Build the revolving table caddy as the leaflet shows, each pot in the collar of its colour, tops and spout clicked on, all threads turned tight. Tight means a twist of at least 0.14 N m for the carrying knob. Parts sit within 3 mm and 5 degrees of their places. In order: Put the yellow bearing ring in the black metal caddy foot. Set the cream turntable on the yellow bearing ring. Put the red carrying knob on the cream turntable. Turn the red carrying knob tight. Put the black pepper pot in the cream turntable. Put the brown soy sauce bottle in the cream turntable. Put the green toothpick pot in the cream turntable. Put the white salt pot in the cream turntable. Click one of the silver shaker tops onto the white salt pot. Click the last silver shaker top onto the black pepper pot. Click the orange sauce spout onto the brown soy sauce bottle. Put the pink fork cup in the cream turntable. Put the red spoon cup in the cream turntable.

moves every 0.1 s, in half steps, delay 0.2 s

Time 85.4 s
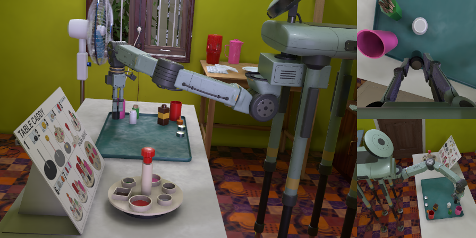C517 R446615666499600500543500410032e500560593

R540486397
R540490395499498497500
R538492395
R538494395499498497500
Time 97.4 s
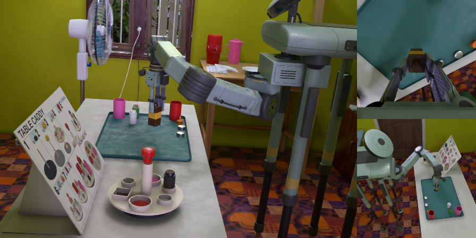C517 R486606630500600501554499584037e524561549

R480494394500490500500e566496449
R479494395500490500500e570482457
R481494396497490501500
R481494396497490501500
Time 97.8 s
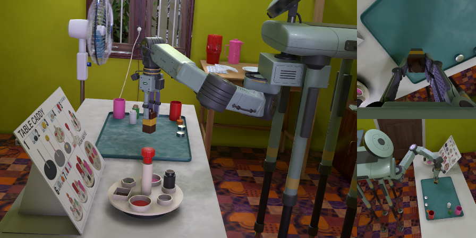C517 R482604607501600501547499588037e538561538

R479494395500490500500
R479494395500490500500e550494477
R481494396498490499500e549478485
R481494396497490501500e540486488
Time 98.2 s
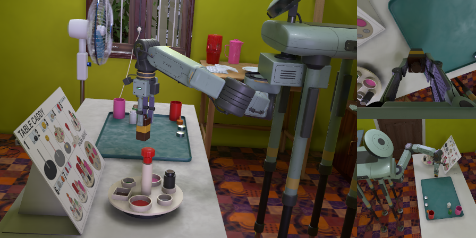C517 R478603581500600501540499592037e550562532

R479494395499490502500
R480494394500490500500
R482494394498492499500
R480494398497490501500
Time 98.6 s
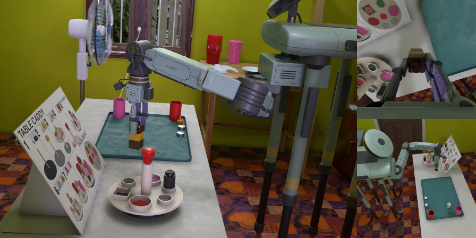C517 R474602560500600501534499594037e557561529

R480494400497490501500
R481494396497490501500
R480494398499490502500
R483494397500490500500
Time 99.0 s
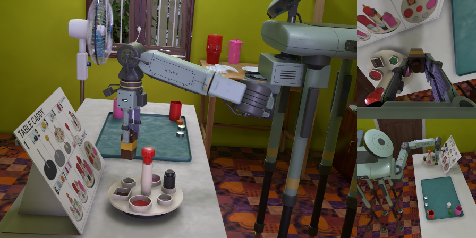C517 R471601537500600500527500596037e558562529

R487496396498490499500
R494494394497490501500
R507498401497490501500
R520506412497492501500
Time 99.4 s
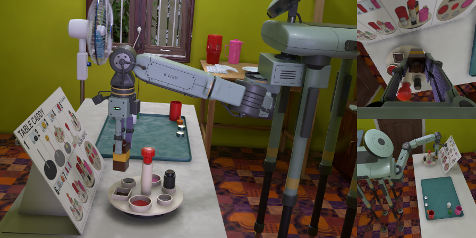C517 R469600514500600501519499598037e554563530

R519522445497494501500
R510532476
R501524496
hold
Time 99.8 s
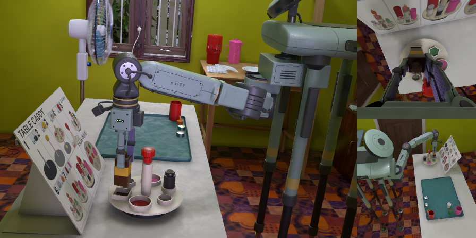C517 R473604501500600500514500599037e556565528

hold
hold
R499498502
hold
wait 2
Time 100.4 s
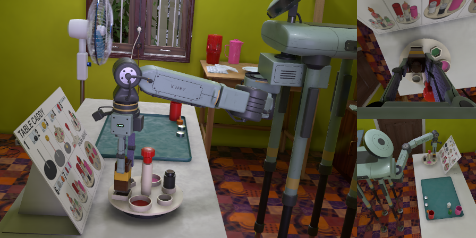C517 R473605501500600500515500599037e556565528

R500508500
R498518499
R500522500
R500520500
R500518500
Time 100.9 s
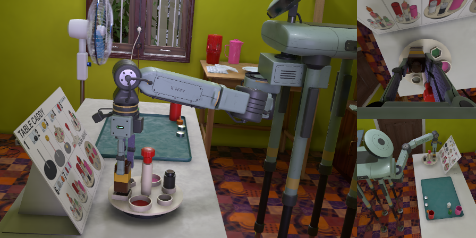C517 R472608501500600500515500599037e557567528

R500518500
R500512500
hold
hold
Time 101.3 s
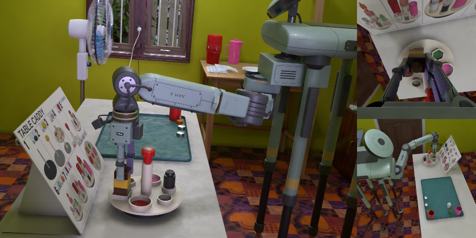C517 R472612501500600500514500599037e557569527

R499502502500500500511
hold
hold
hold
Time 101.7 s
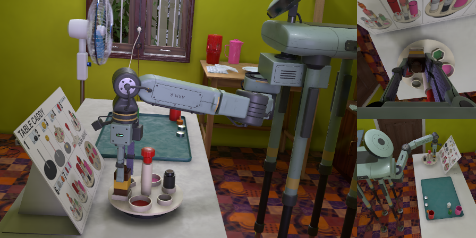C517 R472612501500600500515500599045e557569527

hold
hold
R500476500
R500450500
R491430507
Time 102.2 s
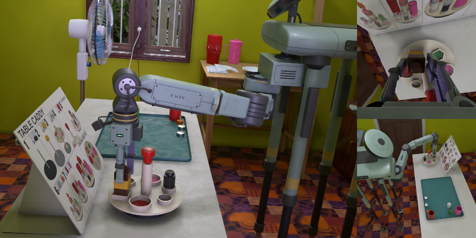C517 R472610501500600500514500599049e557568527

R485430520500498500497
R477456555500494500500
R474490586500492500500
R479508605500492500500
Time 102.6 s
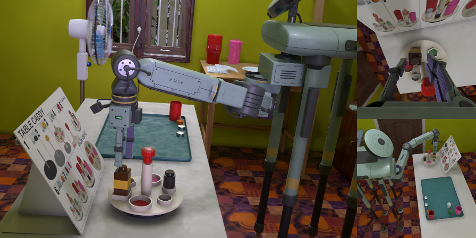C517 R470598504499600500513500599046e553561531

R487508610501492498500
R494506608501492498500
R498506609502492501500
R501506608502492501500
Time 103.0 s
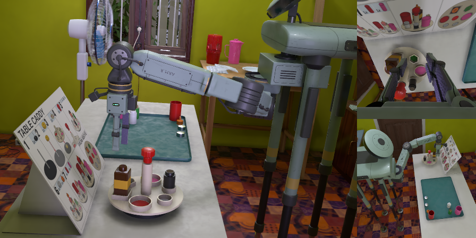C517 R466599527500600500507500600046e553560531

R500506610502492501500
R500506610500490500500
R501506608503492499500
R501506608503492499500
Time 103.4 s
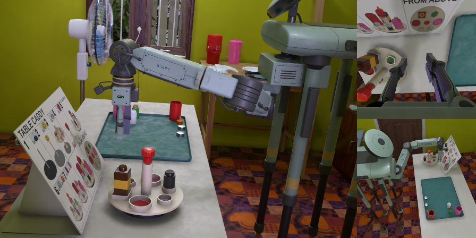C517 R465600552499600499501501600046e551558533

R500506610502492501500e464498519
R499508612502492501500
R499508608501492498500
R501506606501492498500
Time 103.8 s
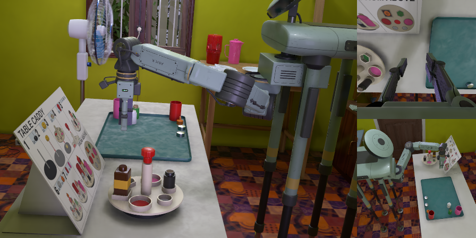C517 R465602579500600500493500600046e543557537

R501506608502492501500
R501506608502492501500
R500506610502492501500
R499506608502492501500
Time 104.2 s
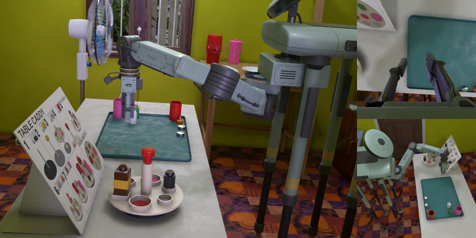C517 R464603603500600500487500599046e532554545

R501506606500492500500e442508552
R500506610500492500500e435522558
R499508612502492501500e442514565
R501508608502492501500e451500568
